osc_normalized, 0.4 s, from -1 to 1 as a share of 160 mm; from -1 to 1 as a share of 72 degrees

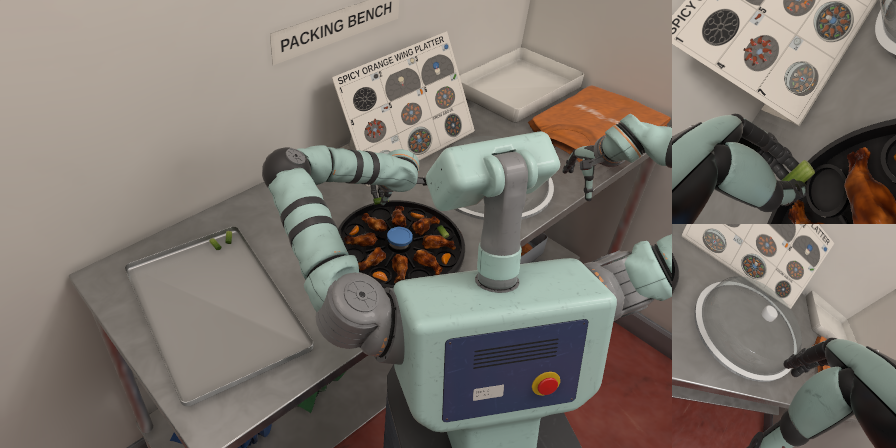R 423 -333 191, 0 0 -100, 100 0 0, 81, tips 13 -10 103, 18 89 104, 3 90 105. L 602 62 63, 10 3 -99, -98 -18 -10, 10, tips 12 -27 104, 18 -49 105, 3 -50 105. Base. Camera -550 359 1024, 74 -12 -66, -17 -99 -1

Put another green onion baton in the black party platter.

[0.000, 0.000, 0.000, 0.000, 0.000, 0.000, -1.00, 0.000, 0.000, 0.000, 0.000, 0.000, 0.000, 0.000, 0.000, 0.000, 0.004, -0.032, -0.011, 0.001, 0.003, -0.014, 1.00, 0.000, 0.000, 0.000, 0.000, 0.000, 0.000, 0.000, 0.000, 0.000, 0.000, 0.000, 0.000]
